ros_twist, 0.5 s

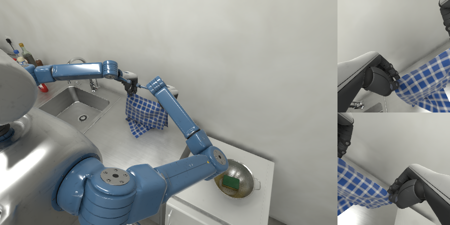R 756 -52 327, 1 0 -100, 100 0 1, 0, tips 19 54 176, 34 68 177, 8 72 177, -15 61 80, -31 59 72. L 763 195 321, 0 0 -100, -100 0 0, 0, tips 21 -55 176, 35 -73 178, 7 -73 178, -15 -61 79, -31 -59 72. Camera -10 -437 1149, 63 29 -72, 45 -89 3

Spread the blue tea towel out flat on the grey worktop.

right_twist: {linear: {x: 0.001, y: 0.001, z: 0.000}, angular: {x: 0.00, y: 0.00, z: 0.00}}
right_gripper: {position: 0.000}
right_thumb: {thumb_x: 0.000, thumb_y: 0.000, thumb_z: 0.000}
right_index: {index_x: 0.000, index_y: 0.000, index_z: 0.000}
right_middle: {middle_x: 0.000, middle_y: 0.000, middle_z: 0.000}
right_ring: {ring_x: 0.000, ring_y: 0.000, ring_z: 0.000}
right_little: {little_x: 0.000, little_y: 0.000, little_z: 0.000}
left_twist: {linear: {x: 0.000, y: 0.000, z: 0.000}, angular: {x: 0.00, y: 0.00, z: 0.00}}
left_gripper: {position: 0.000}
left_thumb: {thumb_x: 0.000, thumb_y: 0.000, thumb_z: 0.000}
left_index: {index_x: 0.000, index_y: 0.000, index_z: 0.000}
left_middle: {middle_x: 0.000, middle_y: 0.000, middle_z: 0.000}
left_ring: {ring_x: 0.000, ring_y: 0.000, ring_z: 0.000}
left_little: {little_x: 0.000, little_y: 0.000, little_z: 0.000}
